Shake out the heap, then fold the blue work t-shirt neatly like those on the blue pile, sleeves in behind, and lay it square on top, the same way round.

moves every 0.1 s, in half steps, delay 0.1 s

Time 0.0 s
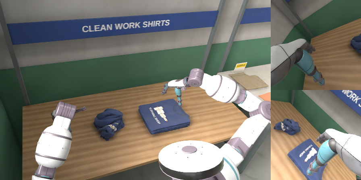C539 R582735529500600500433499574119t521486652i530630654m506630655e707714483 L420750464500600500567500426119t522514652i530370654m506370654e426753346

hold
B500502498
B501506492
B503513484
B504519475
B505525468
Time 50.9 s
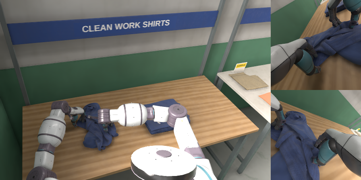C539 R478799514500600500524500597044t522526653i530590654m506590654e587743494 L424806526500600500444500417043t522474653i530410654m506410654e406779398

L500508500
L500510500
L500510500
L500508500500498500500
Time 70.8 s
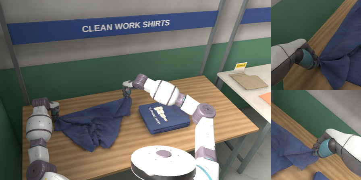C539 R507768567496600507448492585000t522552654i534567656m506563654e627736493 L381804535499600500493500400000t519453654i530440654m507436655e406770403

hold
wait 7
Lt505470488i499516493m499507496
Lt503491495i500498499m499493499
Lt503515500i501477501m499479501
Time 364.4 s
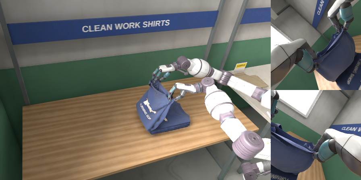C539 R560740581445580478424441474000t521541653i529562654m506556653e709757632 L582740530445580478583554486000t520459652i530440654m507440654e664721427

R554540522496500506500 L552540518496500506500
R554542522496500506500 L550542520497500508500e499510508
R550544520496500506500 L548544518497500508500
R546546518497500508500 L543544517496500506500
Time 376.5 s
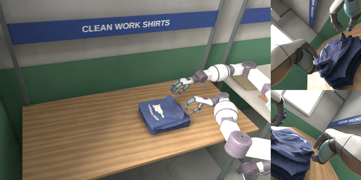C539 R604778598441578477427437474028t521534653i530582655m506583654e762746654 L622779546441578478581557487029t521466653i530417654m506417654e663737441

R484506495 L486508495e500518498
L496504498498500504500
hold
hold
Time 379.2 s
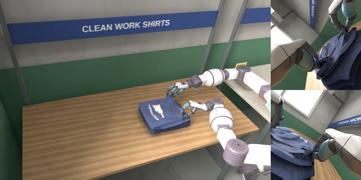C539 R595784594438574476430433475006t522544653i530567654m506573654e753756652 L614787543438575476578561487007t522456653i530427654m506430655e663750437

Rt500504500i500494499m500495500 Lt500496500i500505500m500505500
Rt499505500m500495500 Lt500496500i500505500m500505500
Rt500506500m500495500 Lt500495500i500505500m500505500
Rt500502499i499498499m500495500 Lt500494500i500506500m500504500
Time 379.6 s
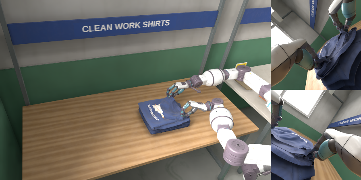C539 R595784594438574476430433475000t522545654i530565655m506567655e753756652 L614787543438575476578561487000t522453654i530432655m506435655e663750437

Rm500494500 Lt500493500i500507499
Rt501511497i499493498m500497499 Lt500490497i499508497m500504498
Rt502524493i499486495m500495496 Lt502477492i499516494m501508496
Rt504534487i499479491m501492494 Lt503466485i498524490m501511494
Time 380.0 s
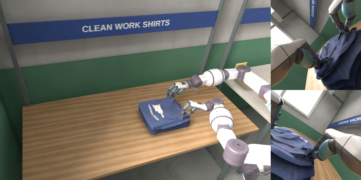C539 R595784594438574476430433475000t521545654i530564655m506563655e753756652 L614787543438575476578561487000t522453655i530433656m506438655e663750437

Rt504536485i499477489m501491494 Lt504463484i498526489m501511494
hold
hold
hold
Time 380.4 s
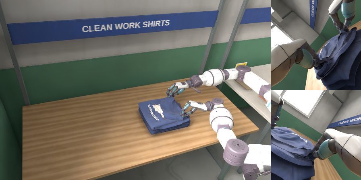C539 R595784594438574476430433475000t521548654i529565656m506564654e753756652 L614787543438575476578561487000t522451655i532433656m505440654e663750437

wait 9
R506494504 L506492502
R510486505 L512484503
R515482507 L516480505
R517484507 L518482505498500500500
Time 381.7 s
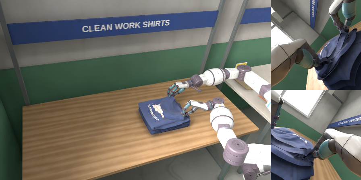C539 R596782595438574476430433475000t521548654i529566656m506564654e754754652 L615785543438575476578561487000t522451655i531433656m505440654e663749438

R517488509 L518486505
R517492507 L518488505e501510508
R517492507 L520490504e502524506
R519492507 L520492504e502524506
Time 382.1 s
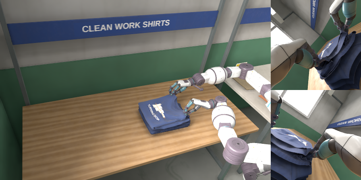C539 R600780596438574476430433475000t521548654i529566656m506564654e758751653 L619782544438574476578561486000t522451655i531433656m505440654e663749439

R517492507 L518494505
R514498505 L516496503
hold
L502500500
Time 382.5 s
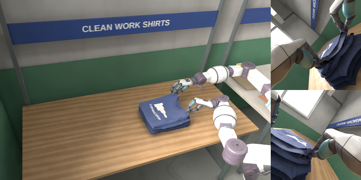C539 R603779597438574476430433475000t521548654i529566656m506564654e761748654 L623780545438574476578561486000t522451655i531433656m505440654e663752440

hold
R500500500
hold
hold
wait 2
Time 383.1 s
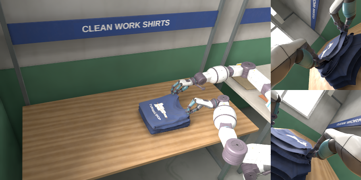C539 R603779597438574476430433475000t521548654i529566656m506564654e761748654 L623780545438574476578561486000t522451655i531433656m505440654e663752440

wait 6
R504510502502500498500 L506510500502500498500
R508520503502500496500 L510520501504500496500
R510526505502500494500 L512528501504500494500
R510526505504500494500 L510526501504500494500
R508526503503500492500 L510528499503500492500
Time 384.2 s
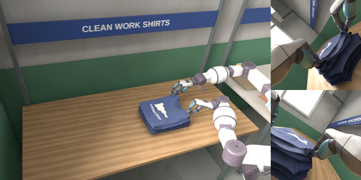C539 R604782598439576477428435475000t521548654i529566656m506564654e762748654 L624784545440576477580559487000t522451655i531433656m505440654e664755440

R506526502503500492500 L508528499503500492500
R504522502503500492500 L506524500502500494500e502514498
R504518502 L504518500502500494500e500506500
R502508502
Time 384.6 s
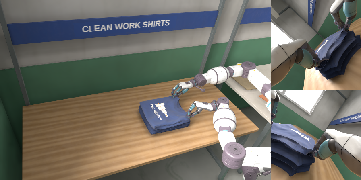C539 R605788598444580479425440473000t521548654i529566656m506564654e762748654 L626790545444580479583555488000t522451655i531433656m505440654e664760439

R502504502500500498500
hold
R500500500
hold
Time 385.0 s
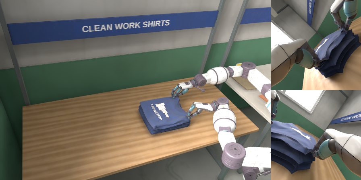C539 R606789599445581479424441473000t521548654i529566656m506564654e762748654 L626791545445581479584554489000t522451655i531433656m505440654e664760439

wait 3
Rt504533486i499476490 Lt503465485i497524489m502509495
Rt503522491i500486494m501498497 Lt502477490i498515493m501501497
Rt501503497i500503499m500508500 Lt500498497i498498498m501488500
Rt500490499i499511499m500514500 Lt500511499i499489500m500484501
Rt500487500i499517501m500514501 Lt500514499i499484500m501485500
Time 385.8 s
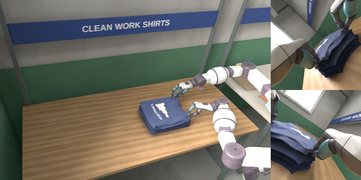C539 R606789599445581479424441473000t521548653i531566655m506566653e762748654 L626791545445581479584554489000t522450653i531432656m505437653e664760439

Rt500486501i500515499m500510501 Lt500514500i499488499m500489500
Rt500494501i500506500m500503501 Lt500506500i500497499m500495500
Rt500499500i500499499
hold
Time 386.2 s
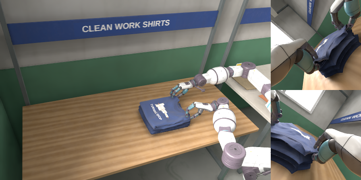C539 R606789599445581479424441473025t521535653i530582654m506580654e762748654 L627791545445581479584554489024t521464653i530419654m506421654e664760439

Lt500496500
Rt500501500 Lt500493499i500503499m500502499
Lt501490498i500504498m500503499
R502500500 L500500502t500493499i500503499
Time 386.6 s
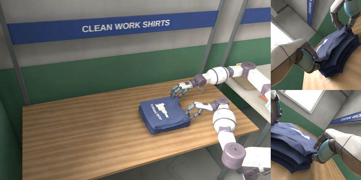C539 R606789599445581479424441473023t521536653i530580654m506579655e762748654 L627791545445581479584554489018t522460652i530422654m506421654e664760439

R508500503 L508502505t500498500m500501500
R517500507 L519502509t499508502i500497502m500498501
R527498510 L529500512i500497501
R535498513502500500500 L535498515
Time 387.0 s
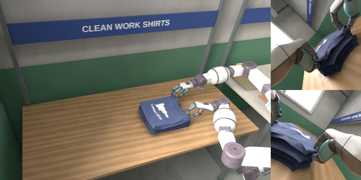C539 R608789600445581479424441473023t521537653i530580654m506579655e763747654 L629791546445581479584554489016t521459653i530422654m506422654e664760440

R539496515502500496500 L539498517502500498500e504502524
R539496515502498494500 L541496517502500494500e504502524
R537494515502498494500 L539492517502500494500e504502524
R535494515504500494500e532476501 L535490515502500494500e504504522
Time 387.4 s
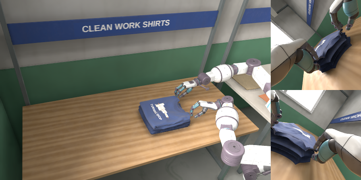C539 R616788603447582479423443472022t521537653i530580654m506579655e770740655 L637790549447583480585552489021t521463653i530421654m506421654e665761444

R531488514503502492500 L531484514501502492500e501500516
R527482510503502490500 L527480512501504488500e499490508
R525476508503500488500 L523474510503504486500e496472506
R521468508503500488500 L519470511503504486500e494452502
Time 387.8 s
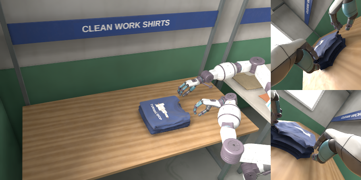C539 R623786605452586482419449471022t521537653i530580654m506579655e776735655 L644787552452586482588546488022t521463653i530421654m506421654e665761448

R519468507503500488500 L515470509501504488500e494444502
R512470505503502490500 L511470507501504490500e494440498
R508476503503502492500 L506476506501504492500e496450496
R504484504502500494500 L504482502502504494500e498464496
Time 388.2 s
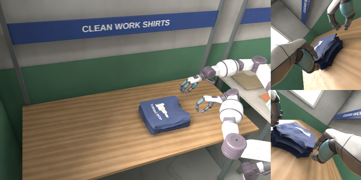C539 R626780607459590484415456471022t521537653i530580654m506579655e779733655 L647781554459590484591539486022t521463653i530421654m506421654e664750448

R502490502 Le500482498
hold
hold
R500500500t500499500 L500498502
R502492500t500496500i500504500m500504500 L500492502t500503500i500497500m500497500e500482502
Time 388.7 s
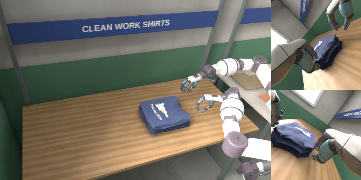C539 R627778607460590484414457470022t521537653i530580654m506579655e779732655 L647780554460591485591538485022t521463653i530421654m506421654e664746447

R504482502502500498500t500492500i500507500m500508500 L502482502498502500500t500507500i500493500m500493500e500464502
R504468504t500490500i500510500m500510500 L504470502t500510500i500490500m500490500e502442504
R506460504t500489500i500511500m500511500 L506462504496504502500t500511500i500489500m500489500e504424504
R506456504500502498500t500489500i500511500m500511500 L506456504496504502500t500511500i500489500m500489500e506416504
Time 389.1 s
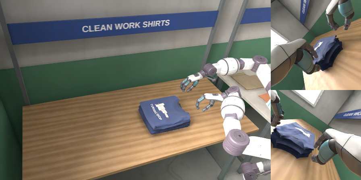C539 R628775607461591485414459470036t521530653i530586654m506586655e780732655 L648776555460590484591538484034t521469653i530415654m506415654e664739448

R508458505t500489500i500511500m500511500 L506458506496504502500t500512500i500489500m500489500e508416501
R506458506t500488500i500511500m500511500e506500500 L504456506498504500500t500512500i500489500m500489500e512418501
R504456506502500498500t500488500i500511500m500511500e504496500 L502456506498504502500t501512500i500489500m500489500e514414501
R504458506t500488500i500511500m500511500 L502456506496504502500t501512500i500489500m500489500e518418503
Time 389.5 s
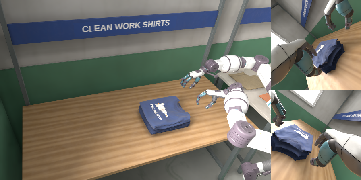C539 R629766608462591486413459471063t521517653i530600655m506600655e781731655 L649768556458589483590539480062t521483654i530401654m506401655e665722448

R504460506500502496500t500488500i500511500m500511500 L502458506496504502500t500511500i500489500m500489500e514442501
R505456508t500489500i500511500m500511500 L503456508496504502500t500511500i500489500m500489500e510462501
R503456508500502498500t501489500i500511500m500511500 L501460508498504502500t500511500i500489500m500489500e508474503
R503462510502500498500t501489500i500510500m500511500 L500464506498504502500t500512500i500491501m500489500
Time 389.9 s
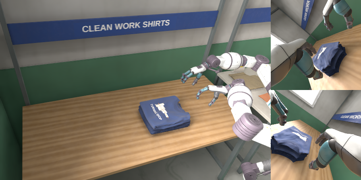C539 R630757610464592486412461472092t521502653i530614655m506614655e781730655 L649759557456588482589540477089t521497654i530387655m506387655e669709449

R503470508t500489499m500511500 L500470506498502502500t500511499i500489500m500489500
R500476506500500498500t500492498i500504500m500509499 L498474506498502502500t500509498i500492499m500490500e508476503
R500482504i500505499 L500482504i500494499e512466503
Ri500505499 L500490502
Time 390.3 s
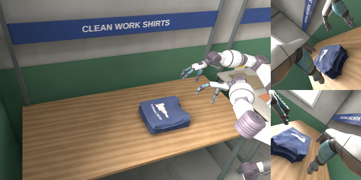C539 R631751611465593487412462471118t521488652i530625655m506628655e780731655 L649752558454587482588541474117t521511653i530373654m505373655e670705449

Rm500501500
R500500500
Rt502499500
hold
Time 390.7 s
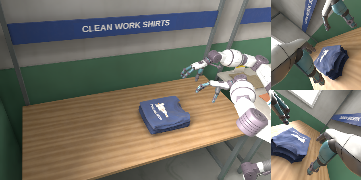C539 R631750612465593487412463472119t522487652i530630654m506630654e780731655 L649751558454587482587541474119t521514652i530372654m505370655e671702449

Rt501499500
Rt498500500
Rt498500500
hold
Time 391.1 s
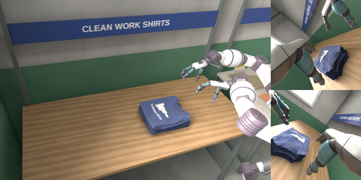C539 R631750612465593487412463472119t523486652i530630654m506630654e780731655 L649751558454587482587541474119t521514652i530372654m505370655e671702449

hold
hold
hold
hold
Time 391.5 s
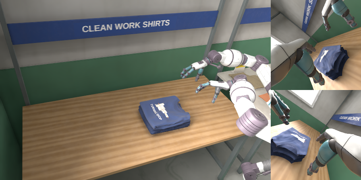C539 R631750612465593487412463472119t521486652i530630654m506630654e780731655 L649751558454587482587541474119t521514652i530372654m505370655e671702449

hold
hold
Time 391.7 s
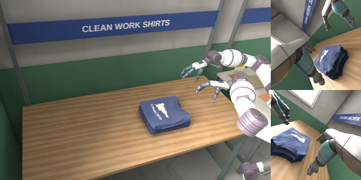C539 R631750612465593487412463472119t521486652i530630654m506630654e780731655 L649751558454587482587541474119t521514652i530372654m505370655e671702449

hold
hold
hold
hold
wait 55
done
